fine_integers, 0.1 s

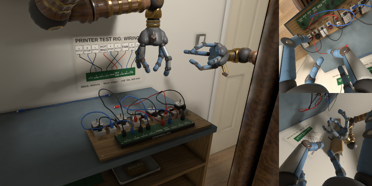R 583 -326 253, 33 94 0, 0 0 100, 24, tips 0 -22 179, 146 0 157, 0 22 179, -143 0 160. L 579 -79 220, 0 0 -100, -25 97 0, 25, tips 0 22 179, 85 0 179, 0 -22 179, -85 0 179. Base. Camera -176 386 451, 82 -44 -37, -47 -88 1
58253,-32637,25280,3503,20430,20376,2365,0,-2160,17892,14588,2,15734,26,2165,17874,-14316,3,16013,57877,-7917,22000,3969,-31140,-15,2518,0,2246,17881,8465,-10,17874,40,-2232,17862,-8491,-20,17873,0,0,0

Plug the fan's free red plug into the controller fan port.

58262,-32641,25269,3508,20435,20375,2411,0,-2210,17837,14548,2,15749,25,2170,17836,-14732,3,15602,58359,-6883,21816,3022,-31310,40,2218,0,1946,17881,14565,-10,15774,40,-2032,17862,-14591,-20,15773,13,-4,2
